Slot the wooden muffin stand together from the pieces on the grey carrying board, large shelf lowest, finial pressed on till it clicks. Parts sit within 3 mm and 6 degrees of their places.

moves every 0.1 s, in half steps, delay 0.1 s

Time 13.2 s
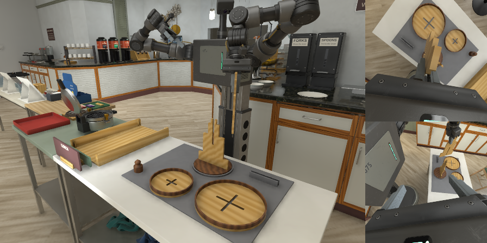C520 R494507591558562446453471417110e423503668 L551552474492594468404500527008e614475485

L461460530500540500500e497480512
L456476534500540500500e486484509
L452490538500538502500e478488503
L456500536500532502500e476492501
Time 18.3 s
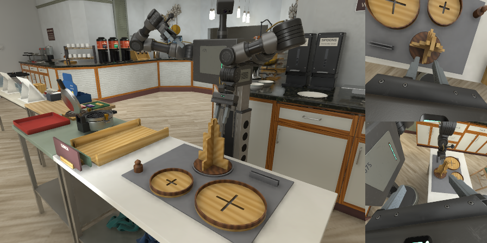C520 R494507591558562446453471417110e423503668 L541589491478594475424500565034e600499475

L554514465500490500500
L541534434500488500500
L530546413500488500500
L524550403500488502500
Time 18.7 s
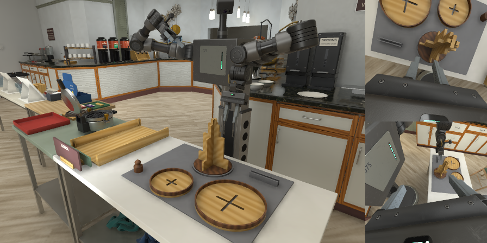C520 R494507591558562446453471417110e423503668 L551590485479594473420499560034e614503475

L523552401498488502500
L523550401498488500500
L523550401498488500500
L521550399498488502500
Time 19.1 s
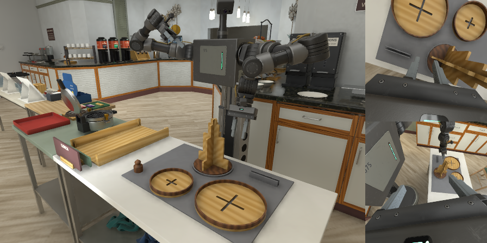C520 R494507591558562446453471417110e423503668 L556601465481594472415499553034e625513476

L521550399498488502500e512536501
L521550399498488502500e502538498
L521552401498488502500e490532494
L519550401496488502500e478522493
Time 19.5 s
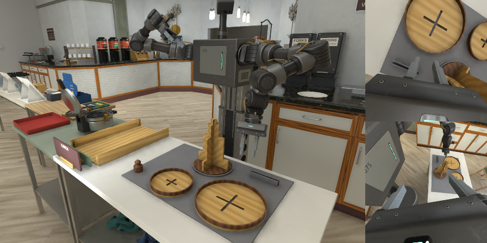C520 R494507591558562446453471417110e423503668 L561612444483594470411499546034e627520476

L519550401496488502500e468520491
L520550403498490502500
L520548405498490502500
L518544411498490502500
